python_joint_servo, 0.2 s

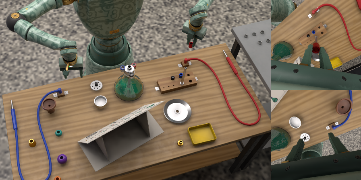R joints 112 61 -103 111 127 -104 95, 463 -301 254, 1 0 -100, -22 -98 0, 68. L joints 108 59 -86 102 140 -125 39, 487 320 324, 1 1 -100, 76 65 1, 20. Torso joints 288. Base. Camera 1534 -367 1719, -51 19 -84, 31 95 3
right.servo_j([1.956, 1.061, -1.794, 1.940, 2.223, -1.817, 1.654])
right.gripper.move(0.068)
left.servo_j([1.893, 1.028, -1.503, 1.785, 2.452, -2.186, 0.679])
left.gripper.move(0.020)
torso.move(0.288)
base.move(0.000, 0.000, 0.000)

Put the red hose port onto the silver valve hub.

left.servo_j([2.031, 0.916, -1.589, 1.803, 2.550, -2.173, 1.027])
left.gripper.move(0.014)
